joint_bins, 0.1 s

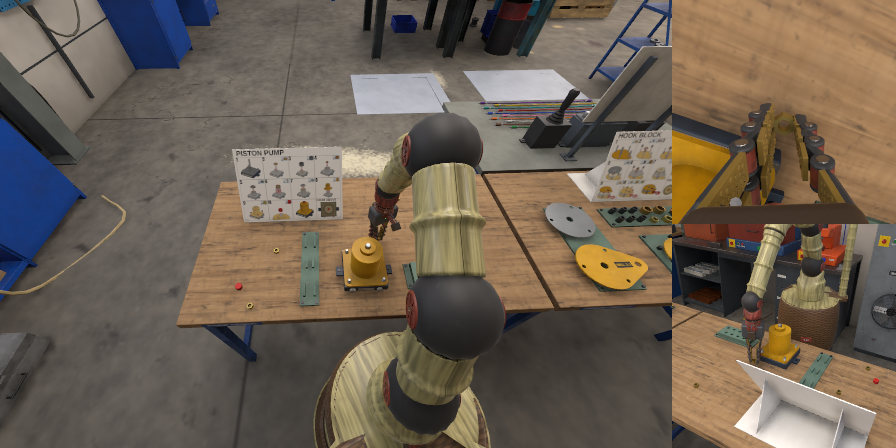R joints 25 17 38 91 1 33 -28, 520 -227 884, 0 0 -100, 5 -100 0, 18. Torso joints 249. Base. Camera 46 158 1734, 56 -25 -79, -40 -92 0

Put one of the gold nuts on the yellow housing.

128 126 127 129 128 130 114 17 128 128 128 128
